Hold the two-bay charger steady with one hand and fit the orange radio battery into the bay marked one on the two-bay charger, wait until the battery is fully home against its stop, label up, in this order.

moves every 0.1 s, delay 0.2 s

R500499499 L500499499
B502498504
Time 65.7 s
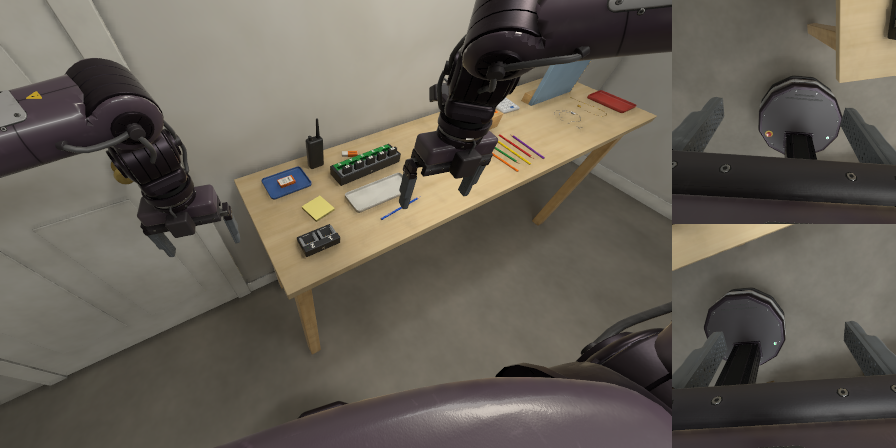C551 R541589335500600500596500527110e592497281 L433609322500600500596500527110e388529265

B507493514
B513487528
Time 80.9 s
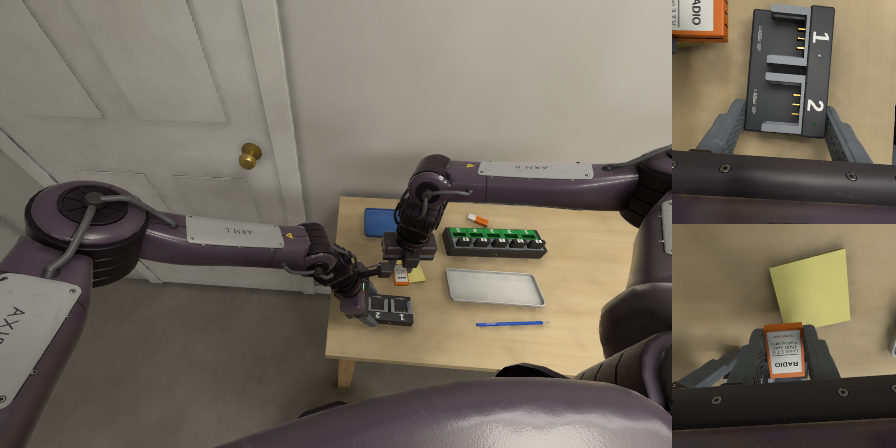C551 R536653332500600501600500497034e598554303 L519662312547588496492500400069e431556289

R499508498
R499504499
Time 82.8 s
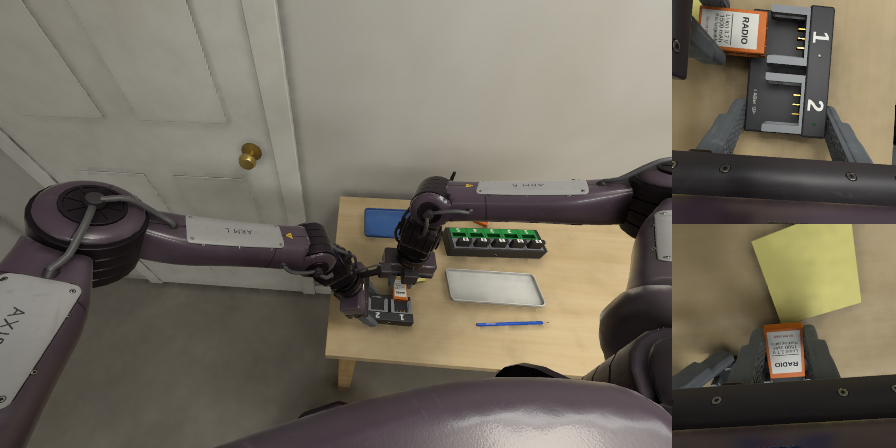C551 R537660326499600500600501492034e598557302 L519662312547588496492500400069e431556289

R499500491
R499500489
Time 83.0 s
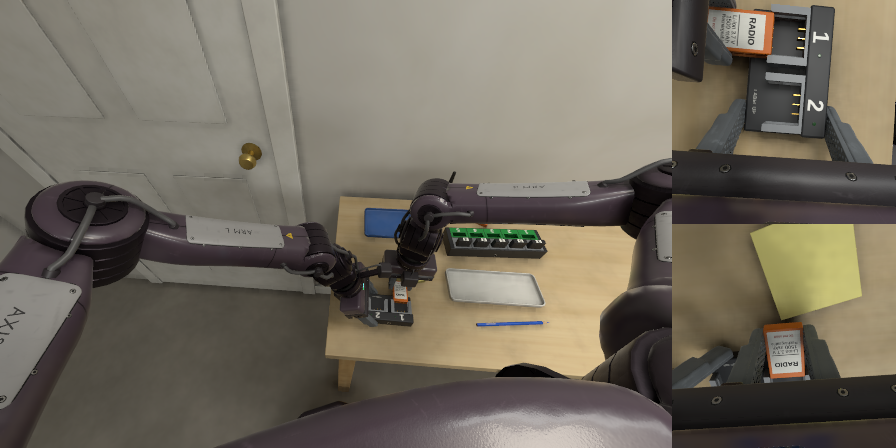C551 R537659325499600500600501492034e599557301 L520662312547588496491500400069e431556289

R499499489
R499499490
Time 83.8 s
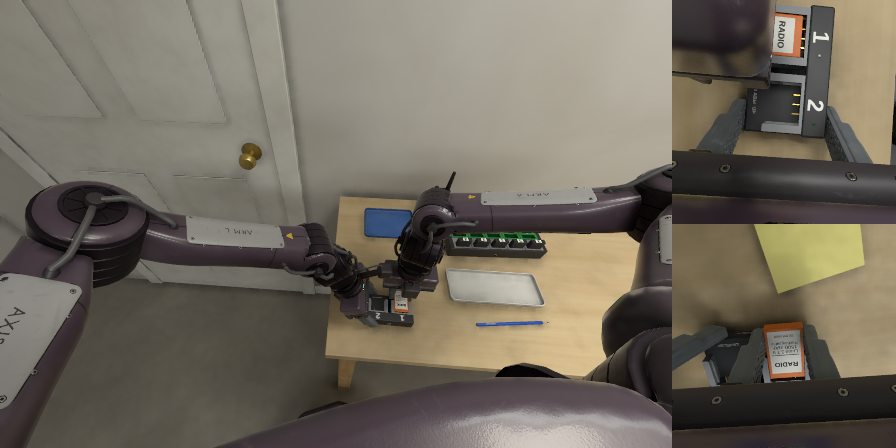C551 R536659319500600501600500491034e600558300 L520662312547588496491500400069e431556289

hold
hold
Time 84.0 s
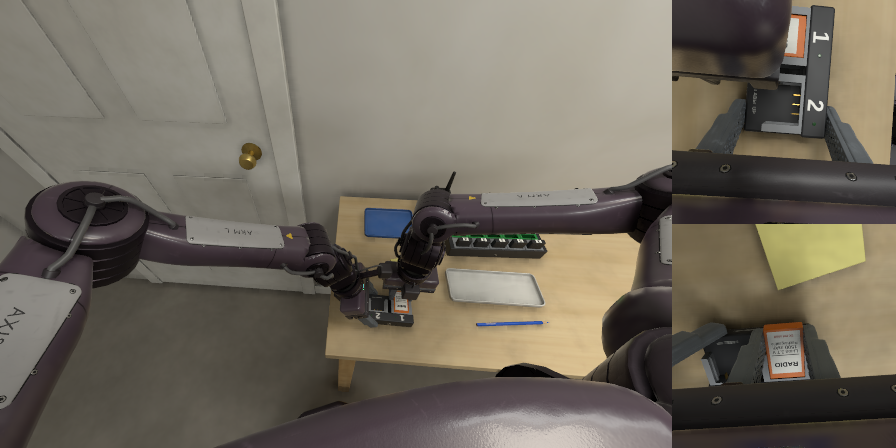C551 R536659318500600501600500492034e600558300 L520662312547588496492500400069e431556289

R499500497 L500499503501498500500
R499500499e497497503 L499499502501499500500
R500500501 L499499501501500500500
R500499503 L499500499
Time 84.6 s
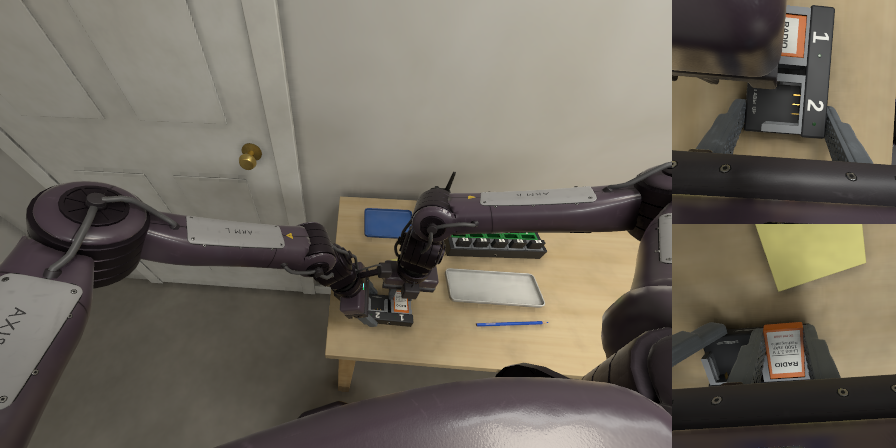C551 R536660318499600500600501491034e600557300 L520662312547588496491500400069e431557289

hold
hold
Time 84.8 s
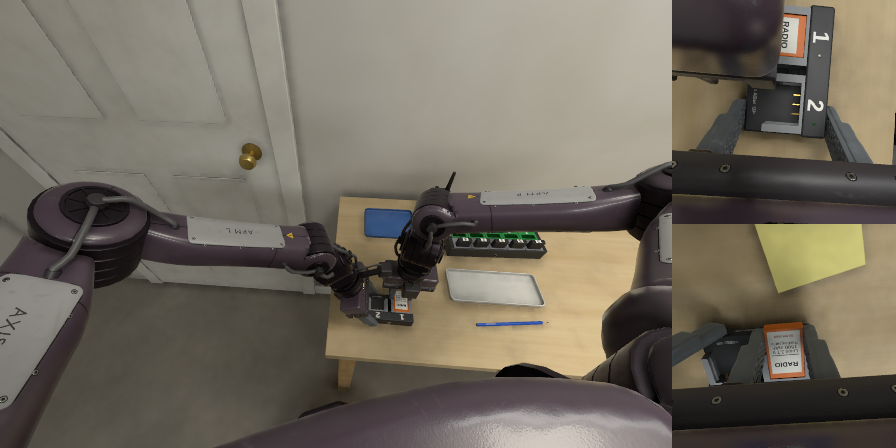C551 R536660319500600500600501491034e600557301 L520662313547588496491500400069e431557289

R499499499 L499499497501500500500
R499499497500500500516 L499499498
hold
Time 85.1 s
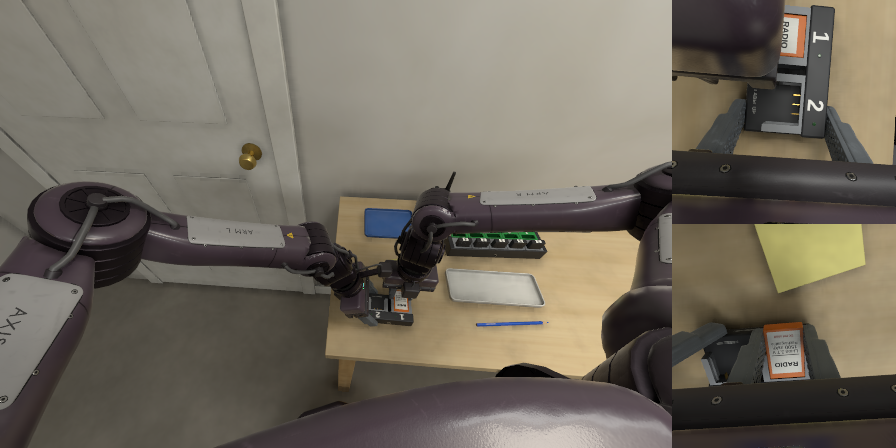C551 R536660319500600500600501492034e600557300 L520662312547588496492500400069e431557289

hold
hold
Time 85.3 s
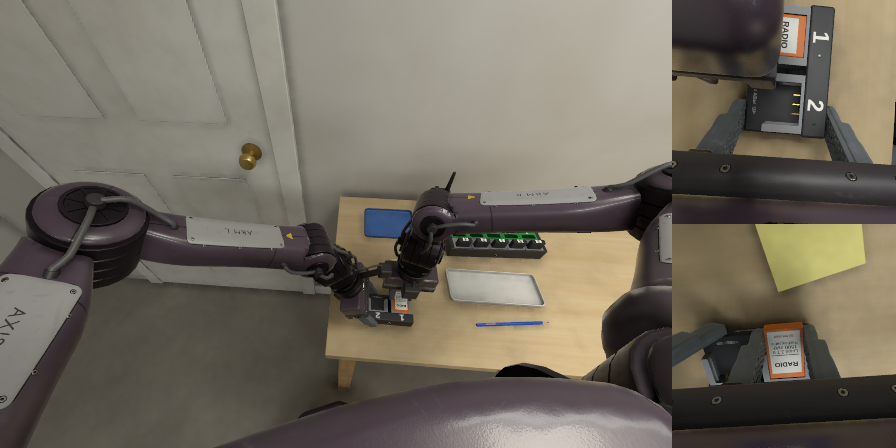C551 R536660318500600500600500491034e600557300 L520662312547588496491500400069e431557289

L499500499500500500517
R500494499
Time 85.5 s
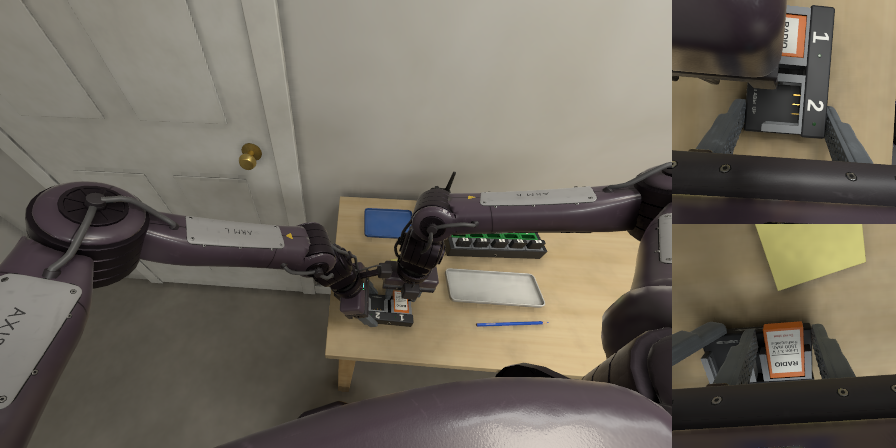C551 R536660318500600500600501491050e600557300 L520662312547588496491500400069e431557289

R500488499
R499483499
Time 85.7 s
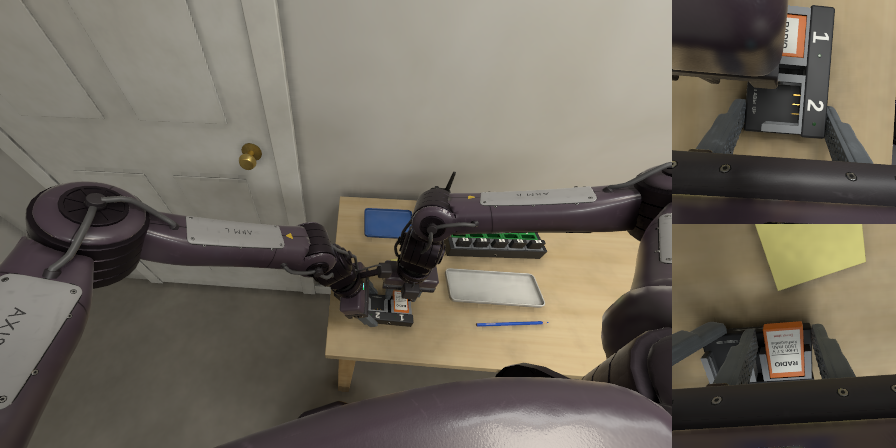C551 R536660318500600500600500491050e600557300 L520662312547588496491500400069e431557289

R499480499 L500497499
R501478498 L498490499e500491501
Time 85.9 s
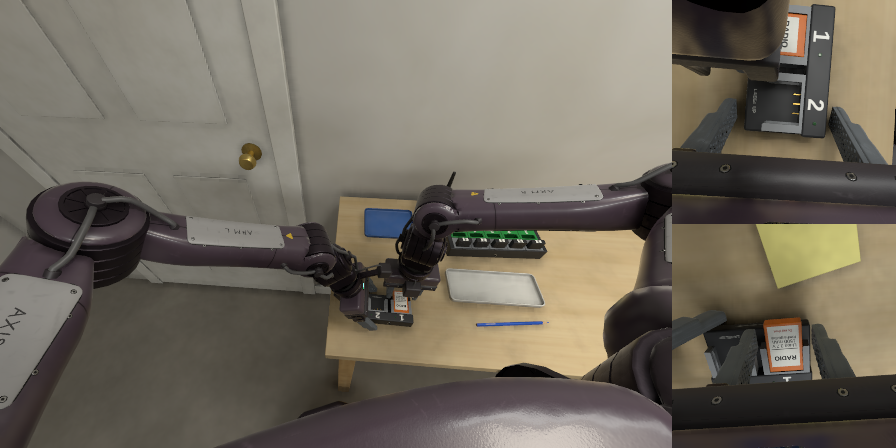C551 R536656318499600500600501492050e601556300 L519663312547588496491500400086e431557289

R502477498 L496482499
R504475498 L494474499
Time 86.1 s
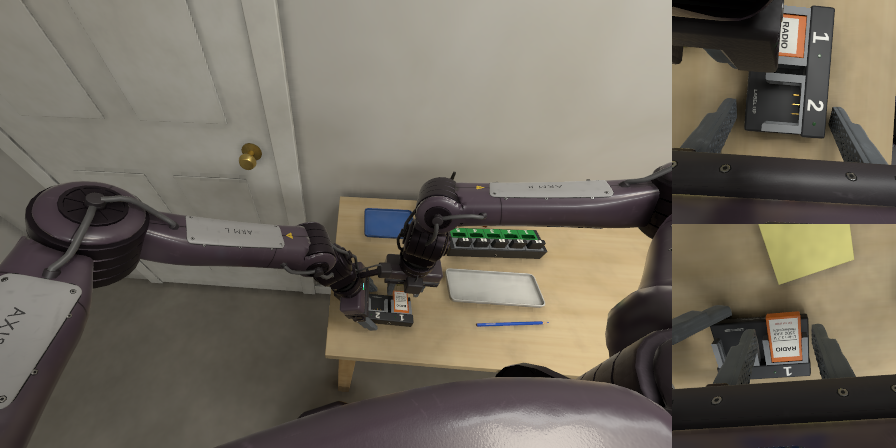C551 R536652318499600500600501492050e601555299 L520662312547588496491500400086e431556289

R505473499 L493469499
R505476498 L493467499500500500500
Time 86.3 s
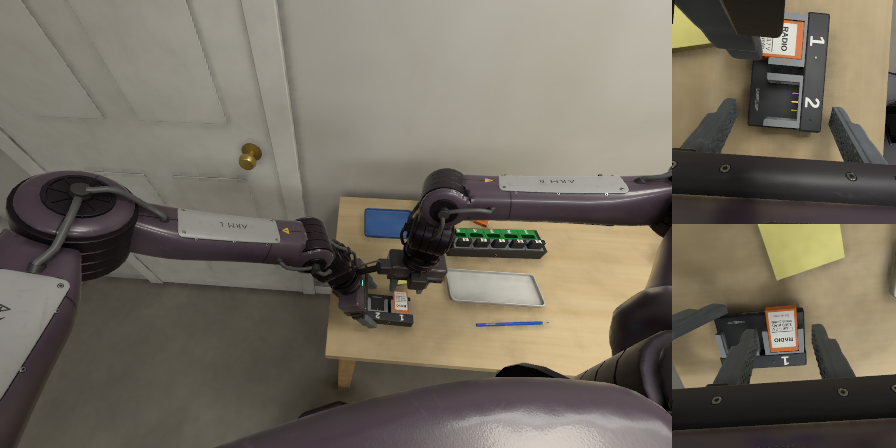C551 R537647318499600500600501491050e603553298 L518657312547588496491500400086e430553289

R504480498 L493468499
R503485499 L495474499e494481498
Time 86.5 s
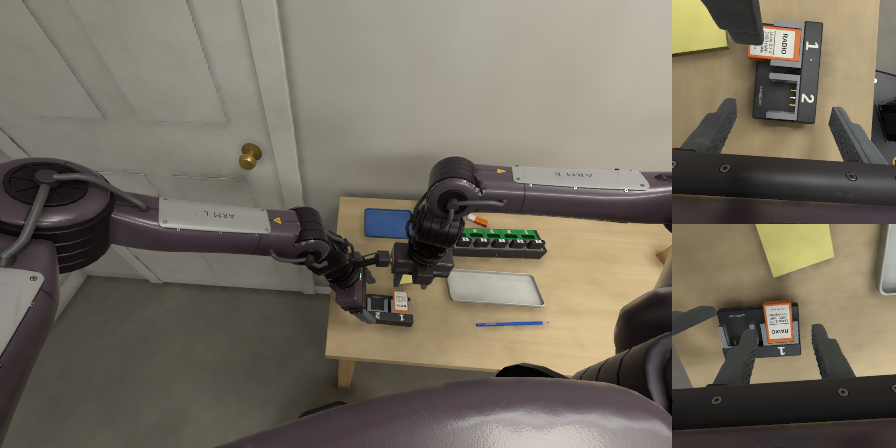C551 R538641318499600500600501491050e605551296 L517650312547588496492500400086e427549288

R502489499 L497482499e496487498
Re500498500 L498491500e499495499
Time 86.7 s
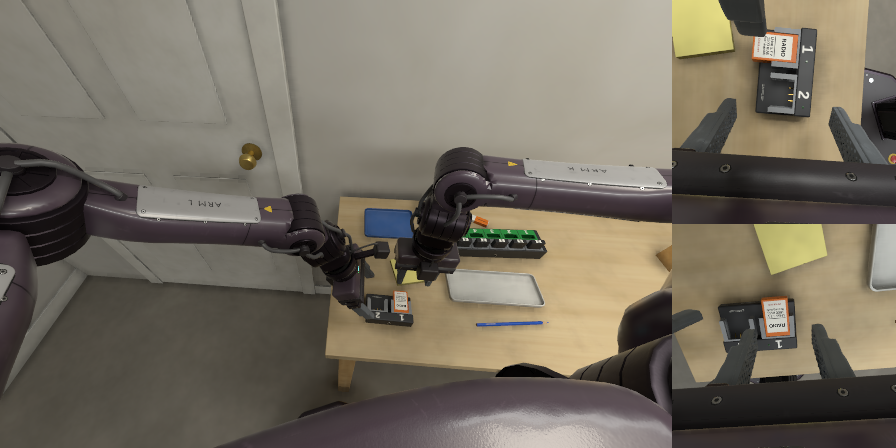C551 R539637318499600500600501491050e606550295 L516643313547588497492500400086e424544288

hold
hold
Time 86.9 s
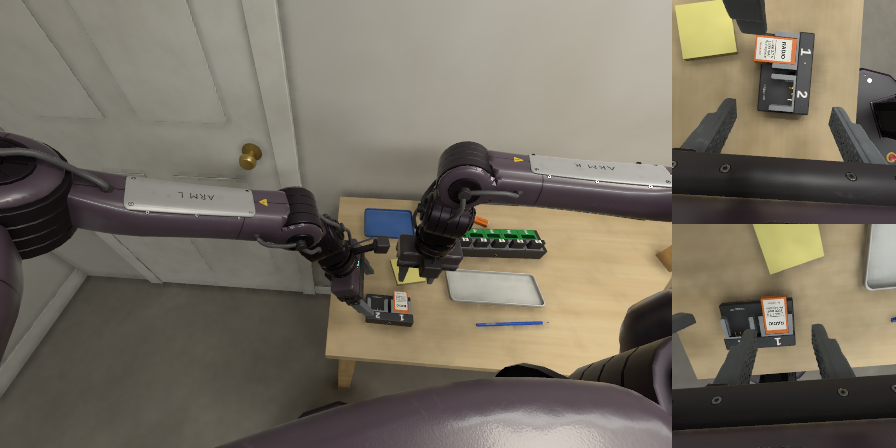C551 R540635318499600500600501491050e607549294 L515640313547588496492500400086e423540287

hold
hold
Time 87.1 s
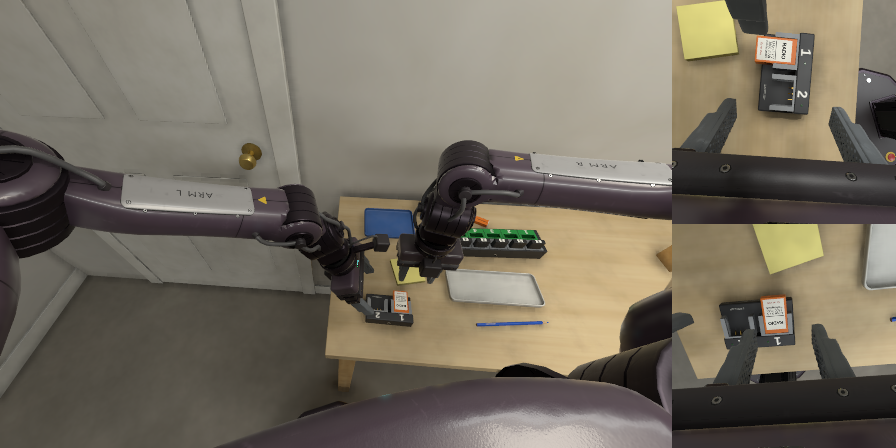C551 R540635318499600500600501491050e607548294 L515640313547588496492500400086e423540287

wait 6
L499499498
hold
hold
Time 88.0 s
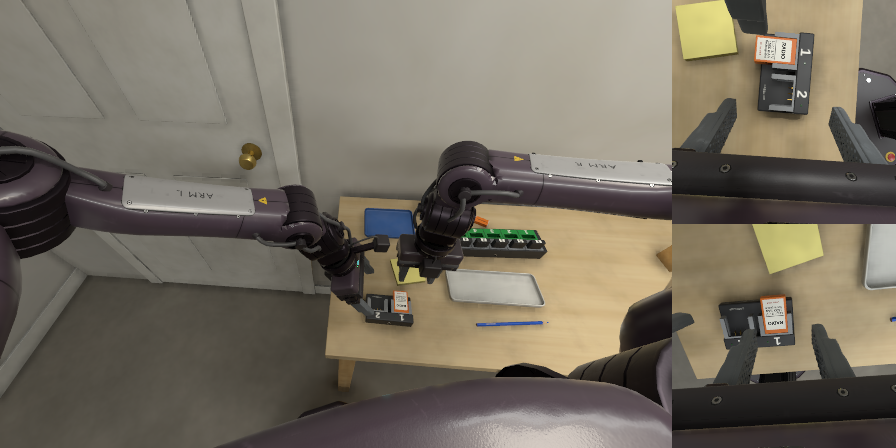C551 R540635318499600500600501491050e607548294 L515640313547588496491500400086e423540287

hold
hold
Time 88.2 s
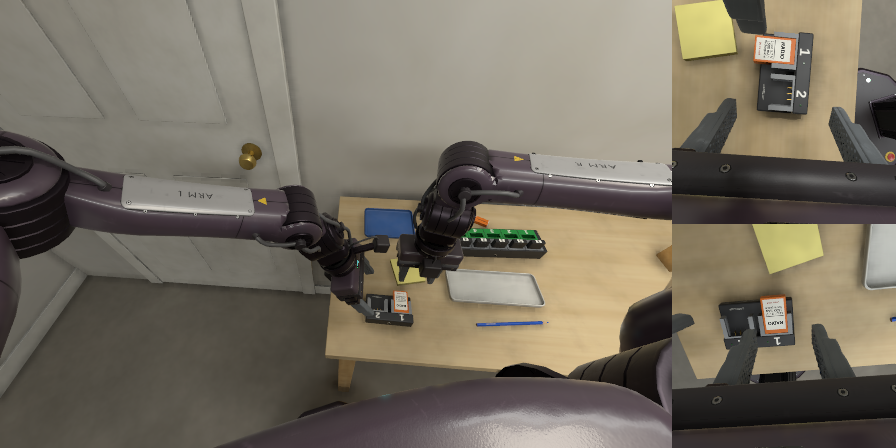C551 R540635318499600500600501491050e607548294 L515640312547588496491500400086e423540287

hold
hold
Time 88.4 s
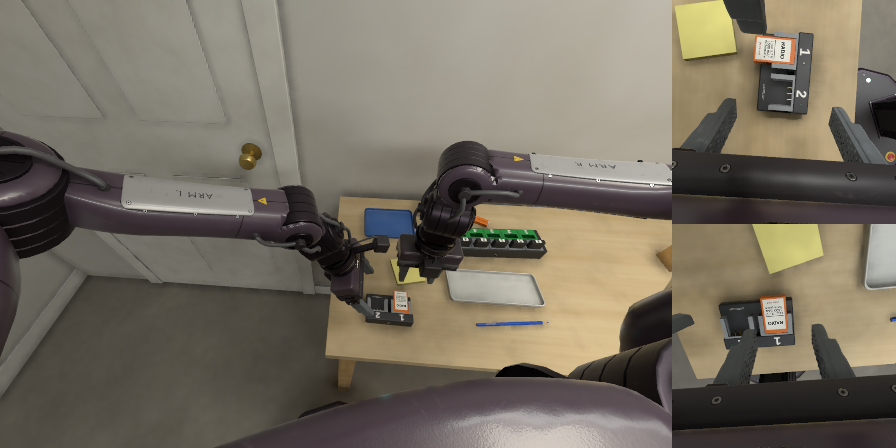C551 R540635318499600500600501491050e607548294 L515640313547588496491500400086e422540287

done
